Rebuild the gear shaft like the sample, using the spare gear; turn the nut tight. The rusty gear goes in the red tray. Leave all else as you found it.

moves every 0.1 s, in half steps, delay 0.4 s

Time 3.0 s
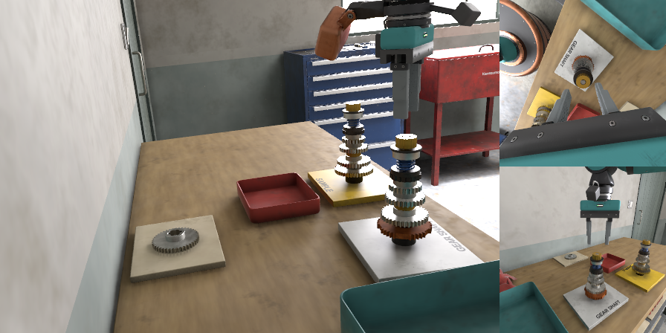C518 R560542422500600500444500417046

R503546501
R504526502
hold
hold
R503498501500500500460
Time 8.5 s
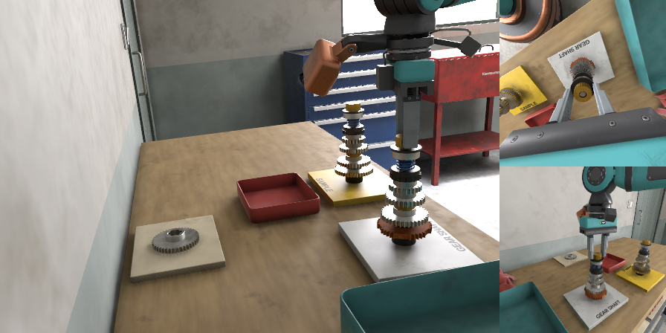C518 R560554421500600499485500401038

R502498502500476500462
R502496502500436500500
R502496502500398500500
R502496502500374502500
R502496502500366502500
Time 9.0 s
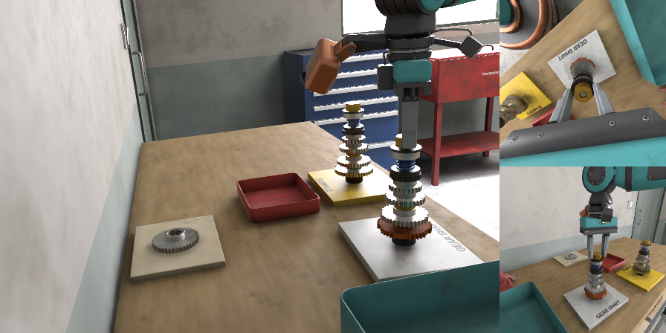C518 R560554421500600500487500401031

R502496501499364502500
R502496501500364500500
R502496501500364500500
R503496500500364500500
R503496501498364501500
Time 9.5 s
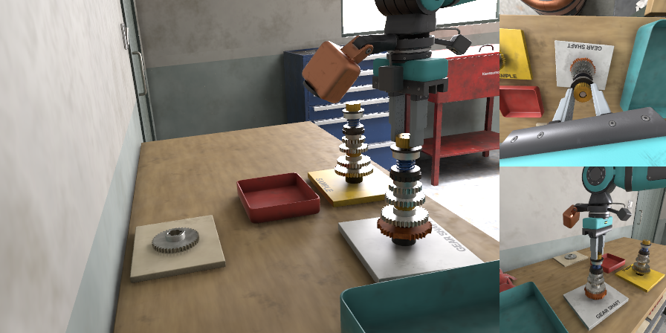C518 R560554421500600500559500419031

R503496501498364501500
R504496499498362500500
R504496500500362500500
R504496499500362500500
R504496500500364500500
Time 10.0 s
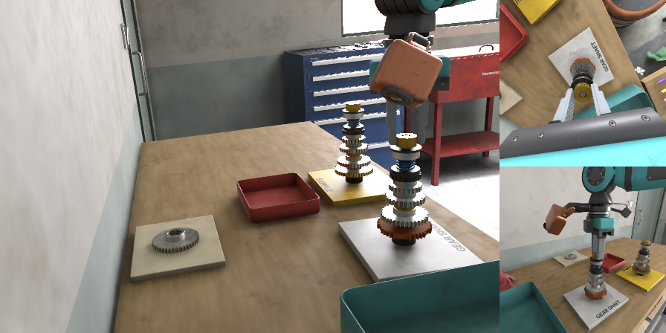C518 R560554421500600500600500500031

R504496500500364500500
R506496500499364499500
R506496501499364498500
R504498500500364500500
R506498500500364500500
